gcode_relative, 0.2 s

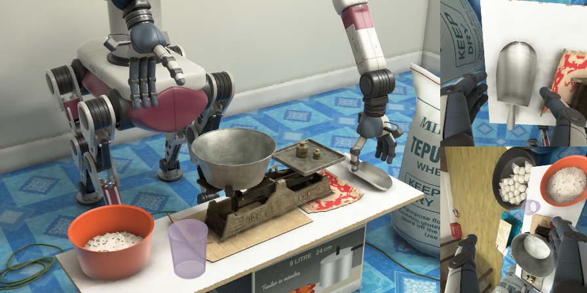R 618 -190 673, 58 -1 -81, -79 -22 -57, 126, tips 0 -75 145, 23 74 147, 0 74 147, -23 74 147. L 618 435 329, 0 0 -100, 4 -100 0, 92, tips 0 56 145, 23 -54 147, 0 -54 147, -23 -54 147. Camera 1767 -693 1145, -78 44 -44, 50 87 -3

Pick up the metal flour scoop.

T2 G91 G1 X0.3 Y0.4 Z-16.1 A0.0 B0.0 C0.0 S87.2
